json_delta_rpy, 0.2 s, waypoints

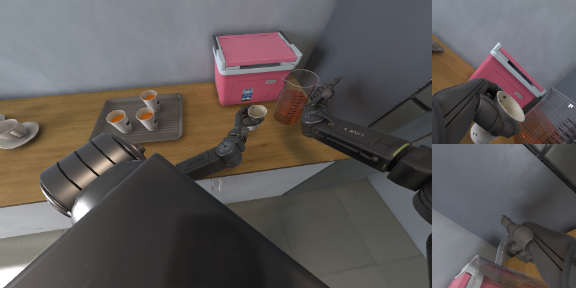R 720 35 210, 69 71 9, 72 -69 -11, 0, tips 54 80 67, 18 32 50, 4 34 46, -10 38 48, -25 40 58. L 510 154 143, 91 -42 -5, -42 -91 0, 52, tips 13 -8 105, 17 -72 105, 3 -71 105, -11 -70 102, -23 -70 92. Camera 111 42 540, 43 32 -84, 60 -80 0

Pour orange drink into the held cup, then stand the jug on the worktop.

{"right": {"position": {"x": -0.4, "y": 0.3, "z": 1.3}, "rotation": {"roll": 0.7, "pitch": 1.2, "yaw": 0.5}, "thumb": {"thumb_x": -0.2, "thumb_y": 0.5, "thumb_z": 0.4}, "index": {"index_x": 1.1, "index_y": 3.2, "index_z": -2.1}, "middle": {"middle_x": 0.5, "middle_y": 1.6, "middle_z": -1.8}, "ring": {"ring_x": 0.0, "ring_y": 1.2, "ring_z": -1.7}, "little": {"little_x": 0.0, "little_y": -0.2, "little_z": -0.5}}, "left": {"position": {"x": -0.4, "y": 0.1, "z": 0.2}, "grip": 0.46, "thumb": {"thumb_x": -1.2, "thumb_y": -10.0, "thumb_z": -0.7}, "index": {"index_x": -0.2, "index_y": 5.8, "index_z": 0.0}, "middle": {"middle_x": 0.2, "middle_y": 2.6, "middle_z": -0.3}, "ring": {"ring_x": 0.2, "ring_y": 1.3, "ring_z": -0.1}, "little": {"little_x": 0.0, "little_y": -0.5, "little_z": 0.0}}}
